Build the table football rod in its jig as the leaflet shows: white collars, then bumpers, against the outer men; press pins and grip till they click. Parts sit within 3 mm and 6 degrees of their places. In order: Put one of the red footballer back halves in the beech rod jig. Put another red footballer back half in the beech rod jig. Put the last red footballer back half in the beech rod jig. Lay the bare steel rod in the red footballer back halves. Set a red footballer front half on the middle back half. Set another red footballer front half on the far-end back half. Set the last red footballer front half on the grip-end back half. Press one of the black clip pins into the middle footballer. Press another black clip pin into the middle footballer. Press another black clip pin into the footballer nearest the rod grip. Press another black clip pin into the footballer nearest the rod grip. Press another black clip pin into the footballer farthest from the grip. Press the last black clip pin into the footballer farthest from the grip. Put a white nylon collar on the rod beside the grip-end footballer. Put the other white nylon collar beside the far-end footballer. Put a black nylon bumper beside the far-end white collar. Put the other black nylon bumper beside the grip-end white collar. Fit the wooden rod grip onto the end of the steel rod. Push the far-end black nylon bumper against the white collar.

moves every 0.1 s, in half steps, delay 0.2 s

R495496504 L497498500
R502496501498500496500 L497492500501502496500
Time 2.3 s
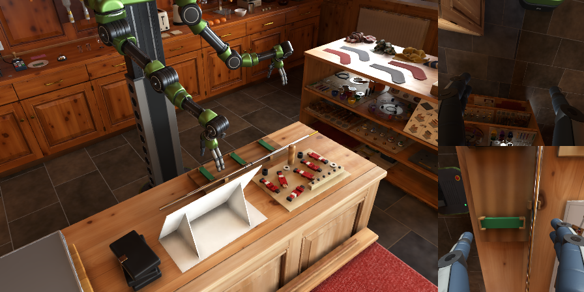C534 R479739570500600500563500422126t500425646i512574647m488574647e431653612 L584740784500600500437500578126t500575645i512426647m488426647e510688752

R514492501496502492500t500501500i500499500m500499500 L498484499504506488500
R536486509497502483500t500504502i500497501m500497501 L499472492505512474500
R558480523499504477500t500517505i500487504m500487504 L498460479505518459500
R583470546507506470500t500506502i500496502m500496502 L493440460504528441500
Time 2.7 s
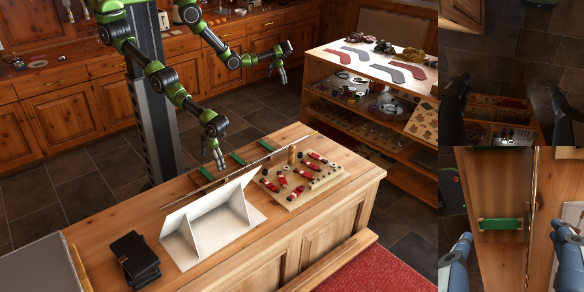C534 R481739570502600499562498422126t500426646i512573647m488573647e430654612 L584739784503600501439501579126t500575645i512426647m488426647e509689752

R600460569515506464500t500516503i500488503m500488503 L486420438506536425500
R614450584520506460500t500493497i500505498m500505498 L481398419504544414500
R617442594525506459500t500504500i500497500m500497500 L477382403504550411500
R617430594527508460500t500490496i500508497m500508497 L475370392500552413500
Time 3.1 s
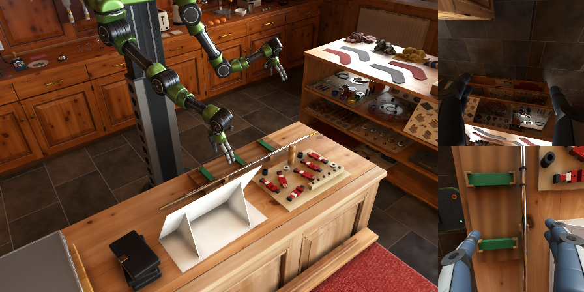C534 R496734577518598503559491420107t500440650i512563650m488563650e431658616 L584729777536593501455516588126t500575645i512426647m488426647e494699747

R613416589530508460500t500504500i500498500m500498500 L476364385499554414500
R604398565524510461500t500492498i500505498m500505498 L476362381495552419500
R589380528517512463500t500494498 L478364379493550422500
R561374478504518471500 L478364379489548424500
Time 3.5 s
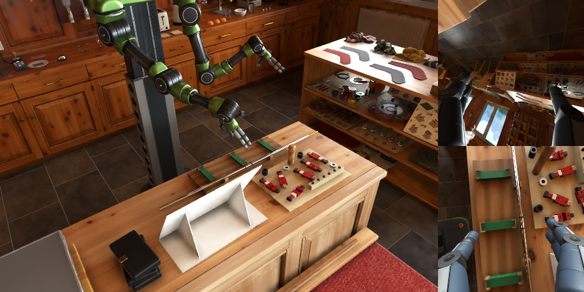C534 R515723592539591515554491416114t500436648i512566648m488566648e434659620 L582709760573567485493529596126t500575645i512426647m488426647e470707742

R532374429493522480500i500502499m500502499 L478366379485546426500
R515372409489524484500 L476370381482544430500
R514364414491524486500 L478374385480542433500
R522358437497522483500 L481386394480538440500
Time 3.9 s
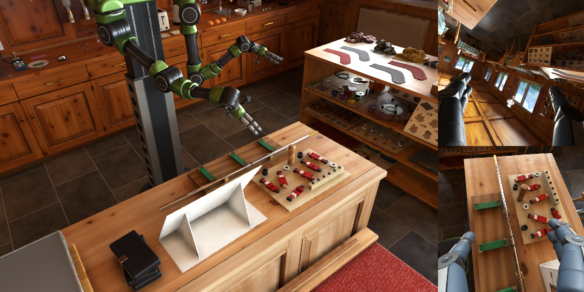C534 R526704588554583512543485411124t500429645i512570647m488570647e435656619 L580687740586532462530529591126t500575645i512426647m488426647e453708739

R532356467503518482500 L482400410481534449500
R536368485504516481500 L486420428481528459500
R538388489503514480500 L488438446484522468500
R533414489500514480500 L492460464488514479500
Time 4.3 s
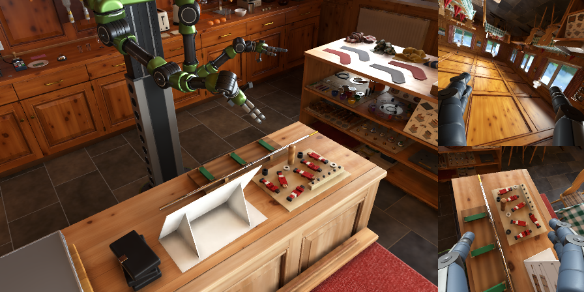C534 R531681578562578504531481407125t500429645i512570647m488570647e435649614 L577668722582500442556524579126t500575645i512426647m488426647e447708739

R524438488499512484500 L494476481494508488500
R513462492498508489500
R506476495
R502486497498502496500
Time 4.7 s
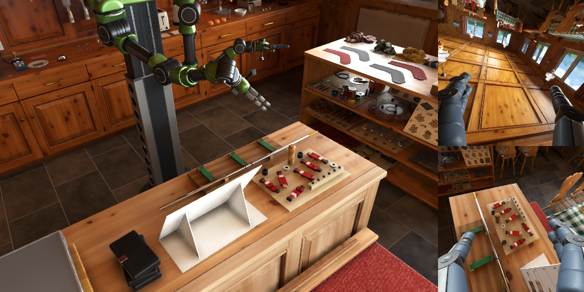C534 R536668576569572500522479405125t500428645i512570647m488570647e436644613 L576661716576487437565521573126t500575645i512426647m488426647e447708739

hold
hold
hold
hold
hold
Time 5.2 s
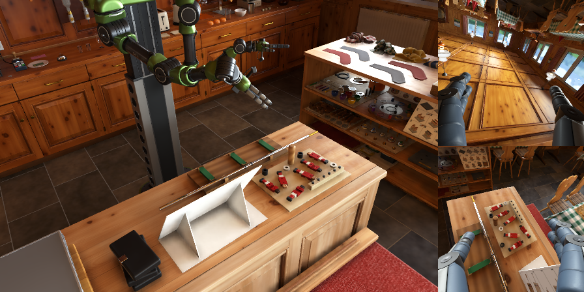C534 R538666576571570498520477405125t500428645i512570647m488570647e437644613 L576661716576487436565521573126t500575645i512426647m488426647e447708739

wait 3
R493496502 L494498501
hold
R493496502 L494496501
hold
hold
L496498502
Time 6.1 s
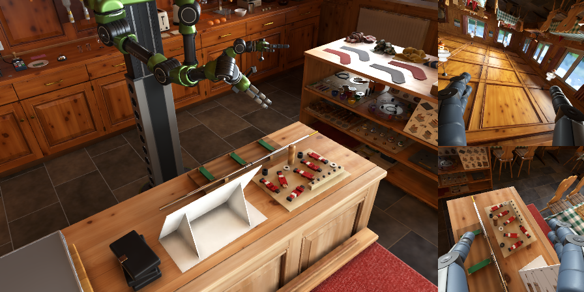C534 R537665576571570498520477405125t500428645i512570647m488570647e436644613 L576661716576487436565521573126t500575645i512426647m488426647e447708739

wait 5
B502502502
B510508510
B521518521
B531528531
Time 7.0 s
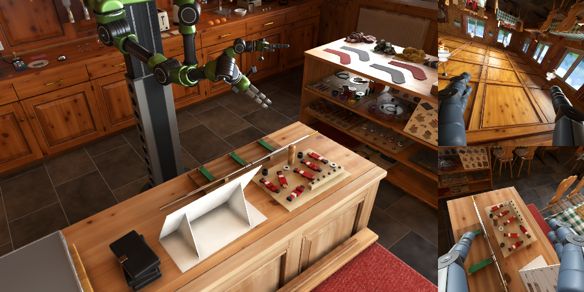C534 R537665576571570498521477405125t500428645i512570647m488570647e437644613 L576661717576487436565521573126t500575645i512426647m488426647e447708739

B538535537
B542538541
B542538542
B538535539
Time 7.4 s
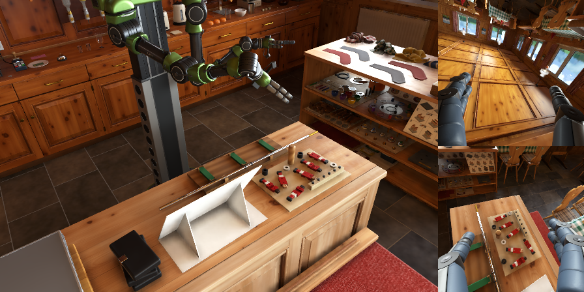C534 R564665585571570505528477407125t500428645i512570647m488570647e462644614 L590660729581487443558521578126t500575645i512426647m488426647e462708741

B531528532
B521519522
B510509511
B505504506
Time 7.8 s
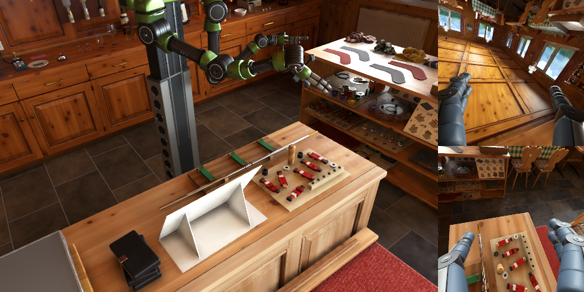C534 R604666603569571513539477411125t500428645i512570647m488570647e496645620 L614662749587487453549522585126t500575645i512426647m488426647e481708745

B511506510
B523512520
B534518529
B542522535
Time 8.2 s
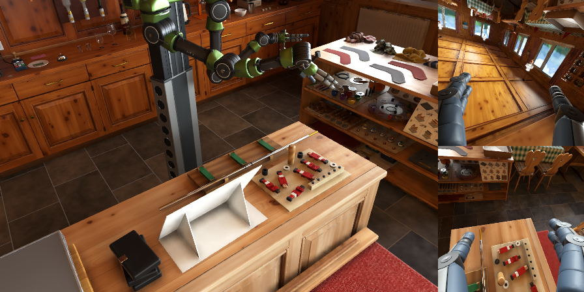C534 R610664608570570515542477412125t500428645i512570647m488570647e505645621 L614660754589486456546521586126t500575645i512426647m488426647e485708746

B546525538
B547526539
B544524537
B537520533
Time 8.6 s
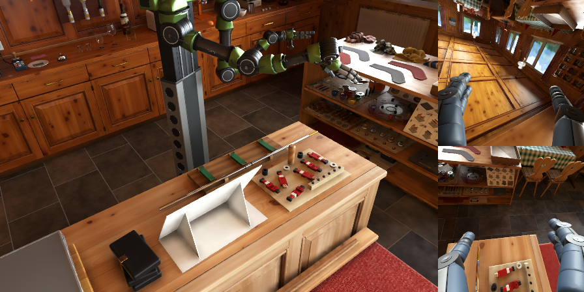C534 R642666623567571522551478417125t500428645i512570647m488570647e534644625 L631662768593487465537521590126t500575645i512426647m488426647e502708748

B529516526
B520511518
B509505508
hold
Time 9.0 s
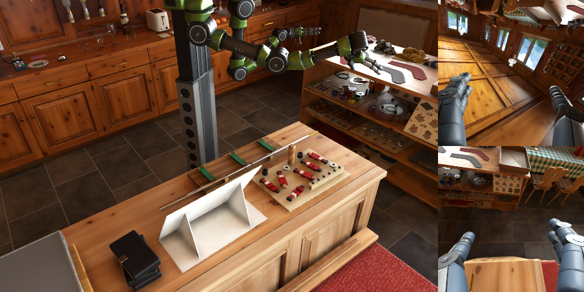C534 R669665641565571528559477422125t500428645i512570647m488570647e561645632 L644661785596487474528521594126t500575645i512426647m488426647e517708750

hold
hold
hold
hold
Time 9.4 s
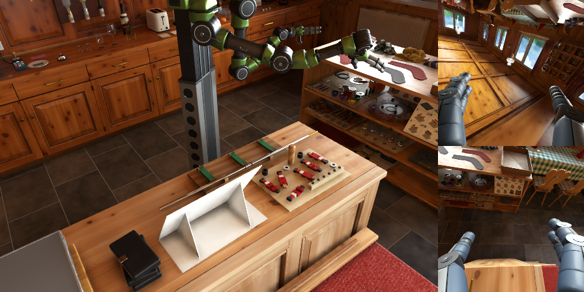C534 R672665643565570529560477423125t500428645i512570647m488570647e565645633 L645661787596487476527521594126t500575645i512426647m488426647e519708751

hold
hold
hold
hold
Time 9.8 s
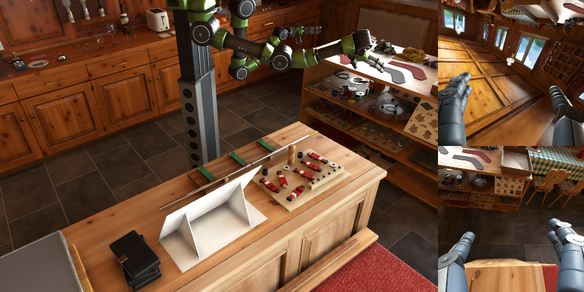C534 R672666643564571529560477423125t500428645i512570647m488570647e565644633 L645661787596487476527521594126t500575645i512426647m488426647e519708751

hold
hold
hold
hold
